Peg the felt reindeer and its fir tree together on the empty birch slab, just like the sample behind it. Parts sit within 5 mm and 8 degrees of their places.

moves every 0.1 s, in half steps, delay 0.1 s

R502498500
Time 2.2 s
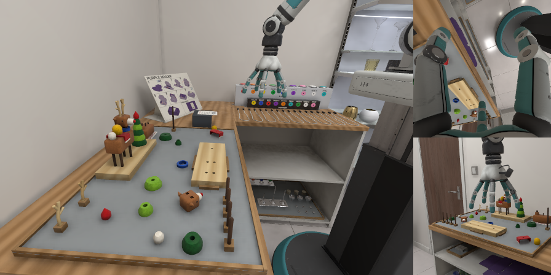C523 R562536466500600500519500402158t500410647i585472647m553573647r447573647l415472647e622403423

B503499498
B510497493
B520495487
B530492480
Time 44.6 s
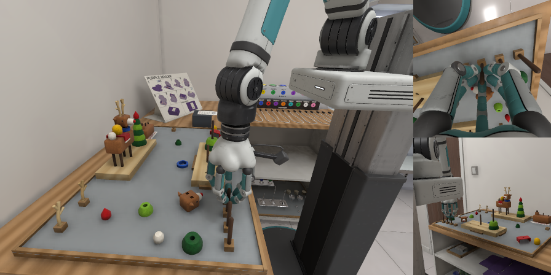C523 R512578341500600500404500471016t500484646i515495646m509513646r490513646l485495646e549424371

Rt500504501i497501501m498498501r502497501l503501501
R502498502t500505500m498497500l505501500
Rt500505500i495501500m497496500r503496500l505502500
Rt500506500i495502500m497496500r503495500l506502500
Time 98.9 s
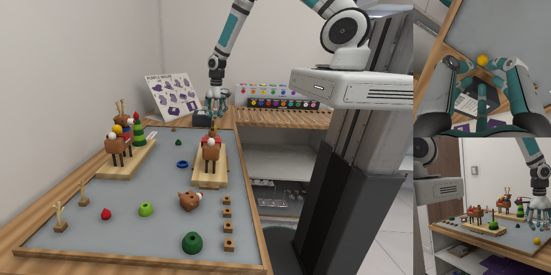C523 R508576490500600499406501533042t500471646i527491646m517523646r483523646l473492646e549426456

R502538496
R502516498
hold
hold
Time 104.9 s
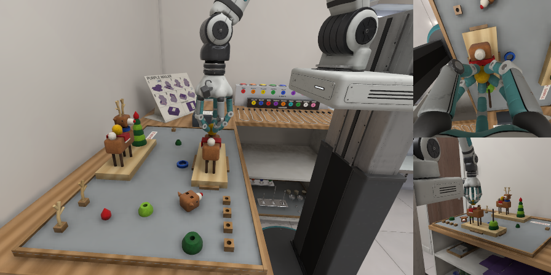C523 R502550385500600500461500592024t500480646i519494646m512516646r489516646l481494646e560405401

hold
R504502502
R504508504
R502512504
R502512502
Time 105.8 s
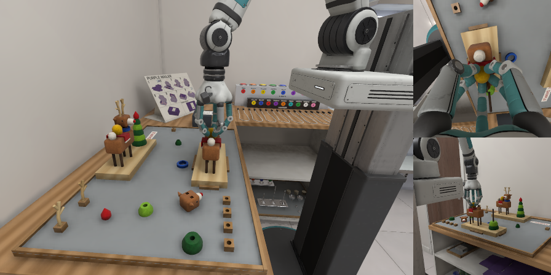C523 R502555386501600500461500592024t500480646i519494646m512516646r489516646l481494646e556407400

hold
hold
Rt500505498i492502497m496494497r504494497l507503497
Rt500500501i499500500m500499500r500499500l501500500
Rt500499500i501500500m500501500r500501500l499500500
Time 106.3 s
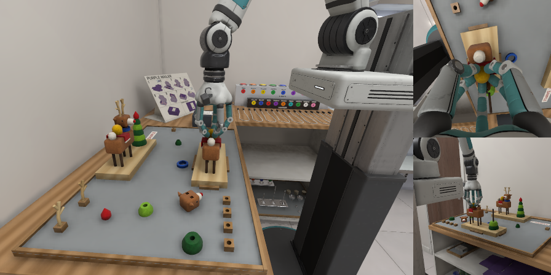C523 R502555386500600500461500592024t500480646i519494646m512516646r488516646l481494646e556407400

hold
Rt500499499i501500499m500501499r500501499l499500499
Rm501501499r499501499
Rt500496499i504499499m502503499r498503499l496499499
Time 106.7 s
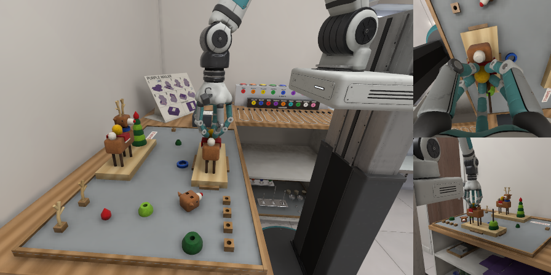C523 R502555386500600500461500592028t500478646i521493646m513517646r488518647l479493646e556407400

Rt500497500i503499500r498503500l497499500
Rm502502500r498503500
Rt500499501i502499501m501502501
R502486500t500495501i505498501m503504501r497504501l495499501
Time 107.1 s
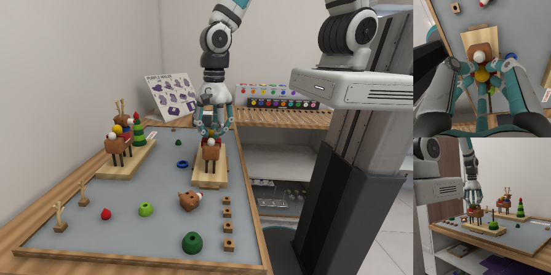C523 R502555386500600500461500592034t500475646i524492646m515520646r485521646l476492646e557407400

R502464502t500493501i507498501m504506501r495506501l492498501
R483458512496488500500
R451470527492468497500t500496500i504499500
R424490543491450493500
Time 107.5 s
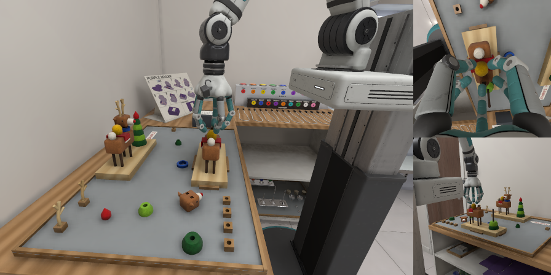C523 R499548387501600498455502589048t500468647i530490647m518525647r481526647l470490647e558406403

R409506550489440491500m501501500
R413528548489442491500
R428552539491454493500
R455576526494470495500
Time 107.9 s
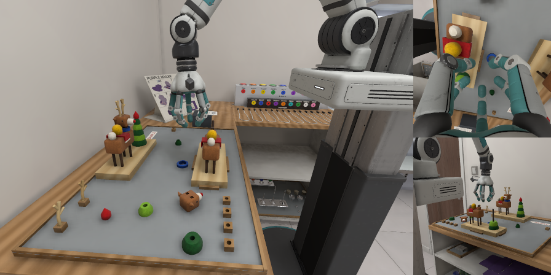C523 R481552396510599492424512564050t500467647i531490647m519526647r480527647l469490647e542417408

R483596510498486500500
R500602502
R504594500
R504578502
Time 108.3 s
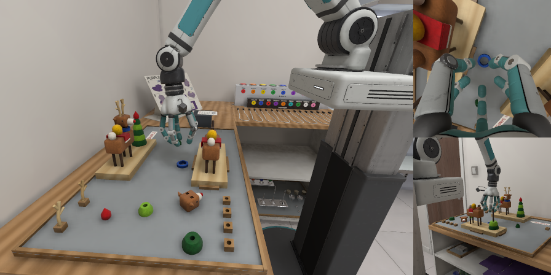C523 R477573398512599492418515556050t500467647i531490647m519527647r480527647l469490647e530431408

R504562502
R504540502
hold
hold
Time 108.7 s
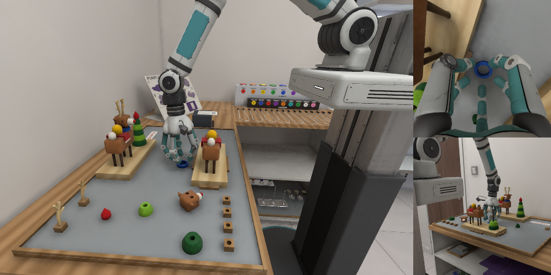C523 R477585398512599492418514556050t500467647i531490647m519527647r480527647l469490647e526437407

hold
hold
R500508502
R500516502500498500500t500501500r501500500l501500500
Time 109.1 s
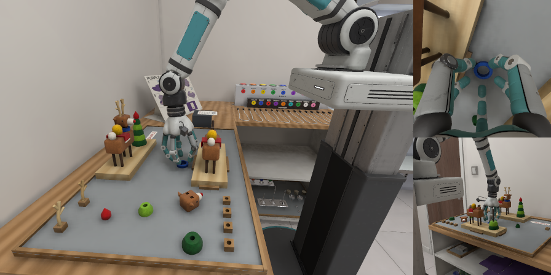C523 R477584398511599492418514556050t500467647i531490647m519527647r480527647l469490647e525437407

R502520502
R504518500t500502500i498501500m499498500r502498500l502500500
R502512500t500505500i495502500m497496500r503495500l505501500
R502506502t500506500m497496500l505502500
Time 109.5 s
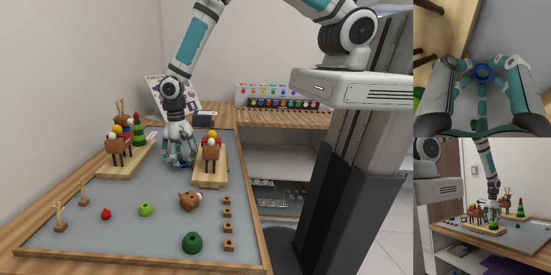C523 R477588398512599492418514555049t500468647i531490647m519526647r481527647l469490647e524440407

Rt500506500i495502500m497496500r503495500l505502500
Rt500506500i494502500m497496500r504495500l505502500
Rt500506500i494501500m497496500r504495500l506502500
Rt500501499i498500499m499499499r502498499l502501499
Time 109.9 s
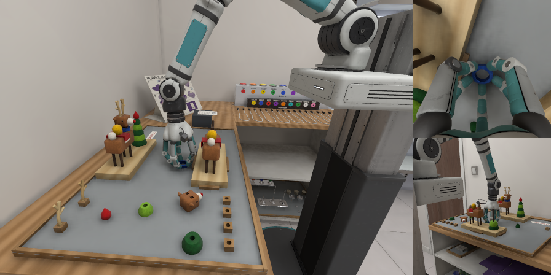C523 R477589398511599492418514555037t500475647i525492647m516522647r484522648l475492647e524441407

Rt500505497i492502496m495494496r505493495l508502496
R502498500t500509495i487504493m492489493r509488492l513504493
R502480500t500511494i484505491m490487492r510486491l516505491
R502456502t500510495i484506492m491488493l515506492
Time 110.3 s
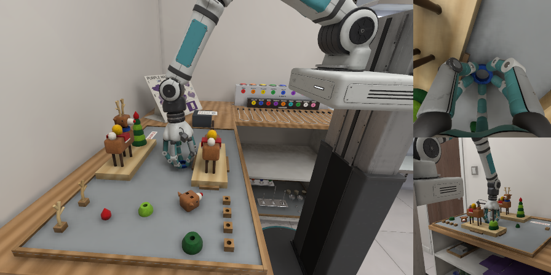C523 R477589398511599492418514555033t500477646i524492647m515520646r485520646l476492647e524441407

R502432502t500503499i489505495m493492496r508492495l510505495
R504416502t500500501i488505494m493492495r508492495l511506494
R502406502t500501500i487506493m492492495r509492495l512507494
R502438502t500501499
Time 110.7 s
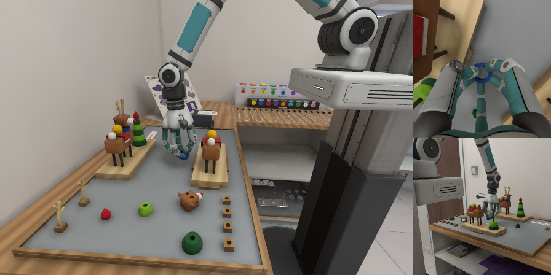C523 R477576398511599492418514555023t500485643i522492646m514517645r486516645l479491645e529431407

R502476502
hold
hold
hold
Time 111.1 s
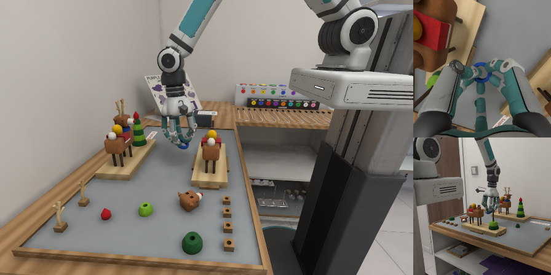C523 R477568398511599492418514555021t500486642i522492646m514516644r486515645l479491646e533426408

hold
hold
hold
hold
Ri487505493
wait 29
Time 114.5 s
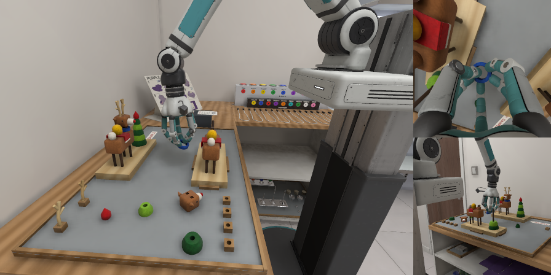C523 R477569398511599492418514555021t500486642i522492646m514516644r486515645l479491646e533427408

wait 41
R498500502
R494506503
R489514505
R485520505
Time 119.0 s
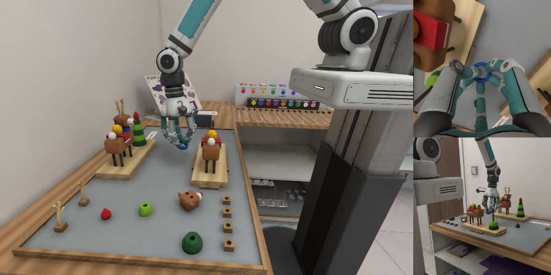C523 R476570398512599492418514555021t500486642i522492646m514516644r486515645l479491646e531428408

R484528504
R482532504
R485536505
R487536505
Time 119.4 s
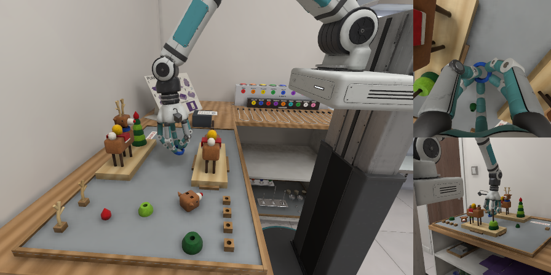C523 R472575399512599492418514555021t500486642i522492646m514516644r486515645l479491646e528433408

R492534503
R496530504
R500524502
R502516502
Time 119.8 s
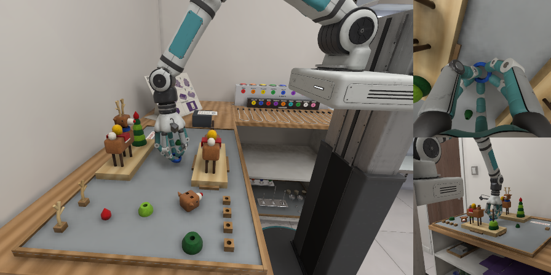C523 R470583399512599492418514555021t500486642i522492646m514516644r486515645l479491646e524440408

R502512502
R502508502
hold
hold
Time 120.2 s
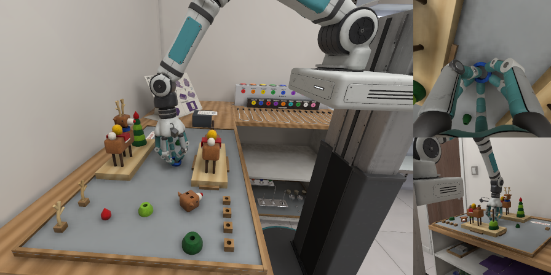C523 R469587399511599492418514555021t500486642i522492646m514516644r486515645l479491646e523442408

hold
Ri488505493m493494495l511506493
Rt500493502i495503496m497499498r504499498l504504496
Rt500484504i505500499m503508501r498508501l494501499
Rt500481505i511498501m507512503r494513502l488499501
Rt500486503i512497502m507512503r494513502l487497502
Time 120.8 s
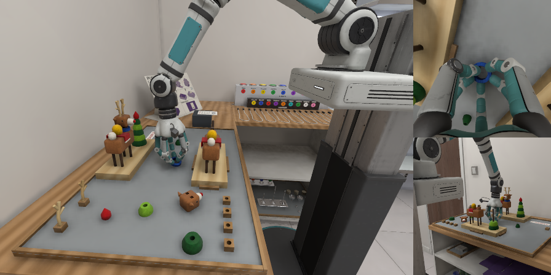C523 R470587399511599492418514555028t500479644i523492645m514517644r485517645l478492645e523442408

Ri508497501m505507501r495508501l492497501
Rm502503500
Rl499500500
hold
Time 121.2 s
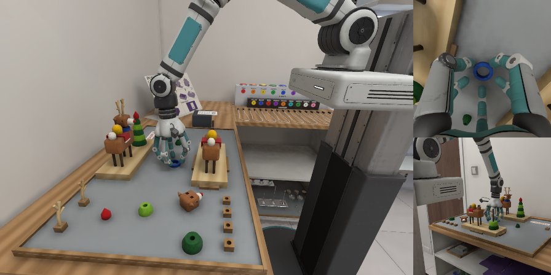C523 R469587399511599492418514555054t500465647i534489646m521528646r479529646l467489646e523442408

hold
R502498500504510504500
R504500498507520509500
R504500498507524509500
R504500498507524509500
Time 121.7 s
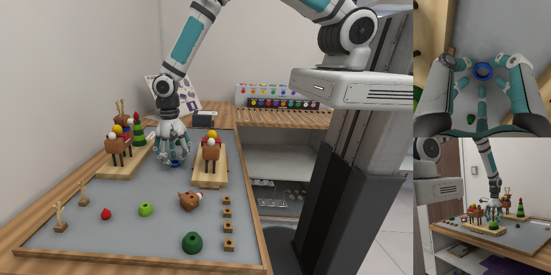C523 R470587399507600494423509563054t500465647i534489646m521528646r479529646l467489646e523441407

R504500500509522509500
R502502498509520509500
R502506500505514507500
R502508502t500502500i499500500m499499500r501499500l501500500
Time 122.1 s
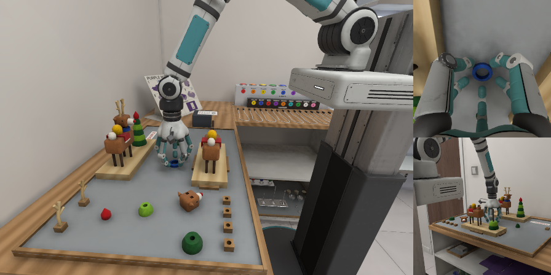C523 R470588399501600500434500575054t500465647i534489646m521528646r479529646l467489646e525439405

R502510502t500501500
R502508502t500505498i495502498m496495498r504495498l506502498
R502506500t500501500i500500501m499499500r500499500l501500500
Rt500504501i497501501m498498501r502497501l503501501
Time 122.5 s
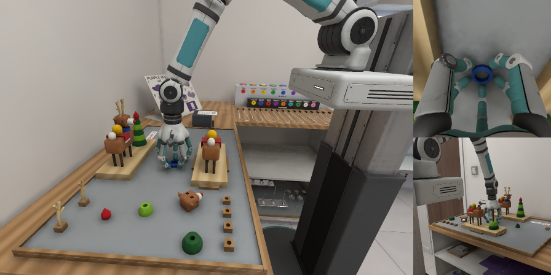C523 R470590399500600500435500576047t500468646i531490645m519525646r481526646l470490645e524441404

R502500502t500503501i498501501m498498501r501498501l502501501
Rt500505500i496502500m497497500r503497500l504501500
Rt500506500i495502500m497496500r503496500l505501500
Rt500505500i495502500m497496500r503496500l504501500
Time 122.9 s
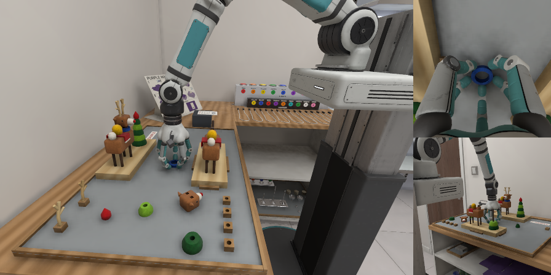C523 R470590399500600500435500576041t500473647i528491647m517523647r483524647l473491646e524441404

Rt500500499i495501500m500499500r500499500l504501500
R502496500t500500499i495502500r500500499l500501500
R502480500t500506498i496501498m496495498r504495498l505502498
R504458502t500510497i490503495m493490495r508489495l511504495
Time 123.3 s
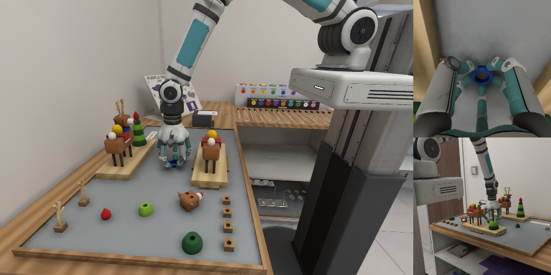C523 R469589399500600500435500576040t500473647i525492647m516523647r483523647l473492647e524440404

R504436502t500513495i485505492m490485492r511485492l516505492
R502422502
R500408502
R504402502
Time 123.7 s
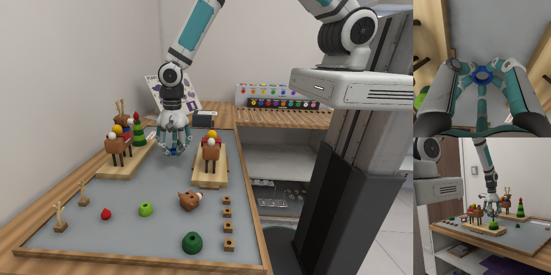C523 R470576399499600500435500576037t500475647i524493646m515522647r484522647l475491646e529432405

R514404501500502500500
R532412499500504498500
R557428495500508498500
R579446495500510500500
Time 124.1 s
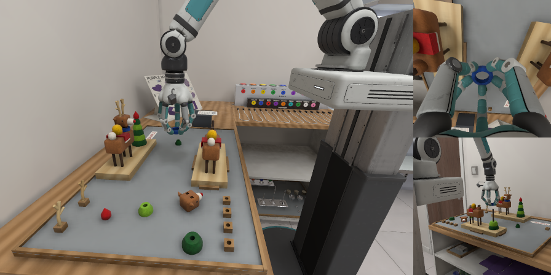C523 R476554398500600500437500578037t500475647i524493646m515522647r484522647l475491646e544416406

R593458495500512500500
R595464495500512500500
R587476496500510500500
R575488497498508498500t500512494i486504493l514506493
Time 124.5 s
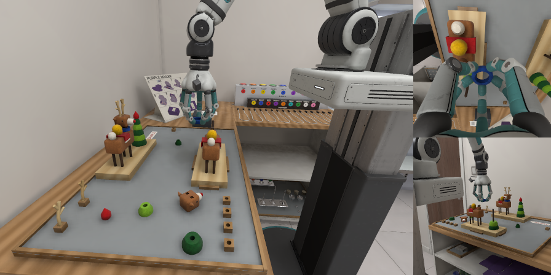C523 R495547397499600501444499583037t500475647i524493646m515522647r484522647l475491646e559405406

R551508497
R528522499500502498500
R512518501
hold
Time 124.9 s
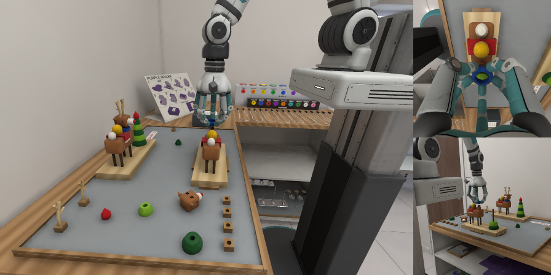C523 R502550396500600500446500584037t500475646i524493646m515522647r484522647l475492646e561404406

hold
hold
R504502502
R504506502
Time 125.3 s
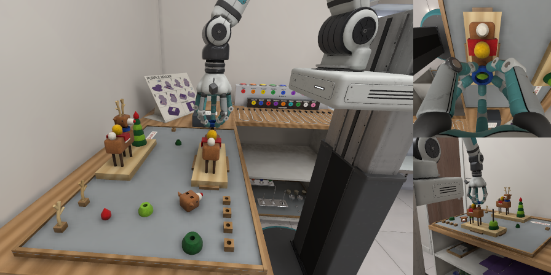C523 R503550396500600500446500584037t500475646i524493646m515522647r484522647l475492646e561404406

R504510502
R502512502
R502518502
R502522502t500512494i486503494l513507493
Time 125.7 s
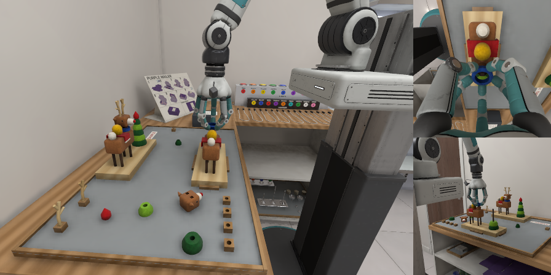C523 R503554396500600500446500584037t500475646i524493646m515522647r484522647l475492646e558406405

R502524502
R502522502
R504514502
hold
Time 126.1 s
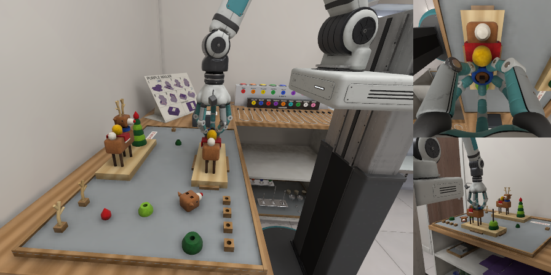C523 R502558396500600500445500584037t500475646i524492646m516522647r484522647l475492646e555408405

hold
hold
Rt500509496i490502495m493489494r508489494l510504495
Rt500503499i497501499m498496499r503496499l504501499
Rt500499500i501500500m500501500r500501500l499500500
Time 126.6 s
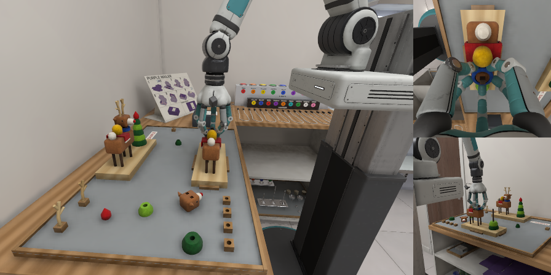C523 R503558396500600500446500584037t500475646i524492646m516522647r484522647l475492646e554408405

hold
Rm500501500r500500499
Rt500499500i501500500r499500500l499500500
Rt500497500i503499500m502502500r498502500l497499500
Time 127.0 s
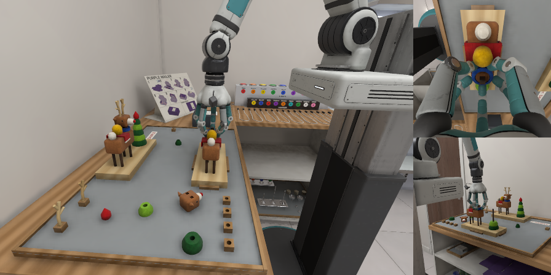C523 R503558396500600500446500584041t500473647i526492647m517524647r483524647l473492646e554408405

Rt500494500i505498500m503504500r497504500l495498500
Rt500494500r498503500
Rt500497500m501501500r499501500l498499500
R502494502
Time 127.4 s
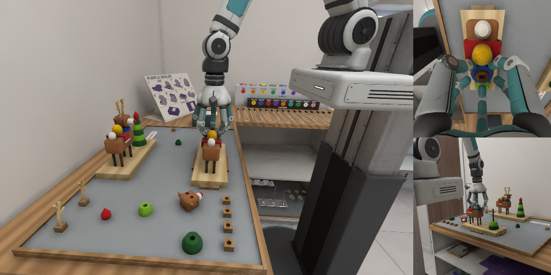C523 R503558396500600500446500584049t500468647i530491647m519527647r481527647l469490646e554408405

R502478502
R502460500t500498500i501499500m501501500r499501500l499499500
R499440492498498502500t500495500i505498500m503504500r497504500l495498500
R494434479498492500500t500492500i508497500m505507500r495506500l492497500
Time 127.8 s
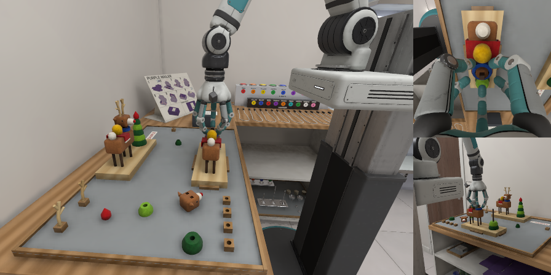C523 R503554396500600500446500584050t500467647i531490647m519526647r481527647l469490646e558406405

R485454448500474500500t500491500i509497500m505507500r495507500l491497500
R478484420500458500500t500494500l494498500
R473504405500452500500
R473514405500450500500
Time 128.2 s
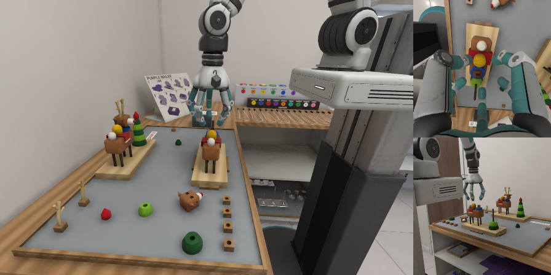C523 R499545385500600500431500573068t500458647i540487647m524533647r476534647l460487647e563404402

R473522407498448500500
R474530411498448500500
R478542418498448500500
R481556424498448500500
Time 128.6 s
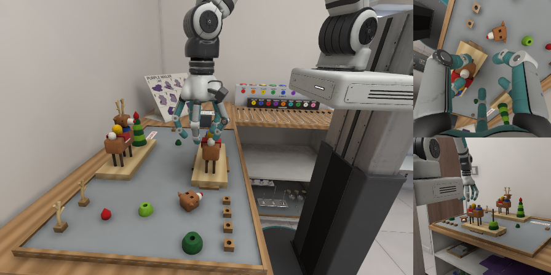C523 R493551362500600500407500537070t500457647i541486647m525534647r475535647l459487647e552413389

R484570438498448502500
R486580454498450502500
R493580473498458502500
R497574488498470502500
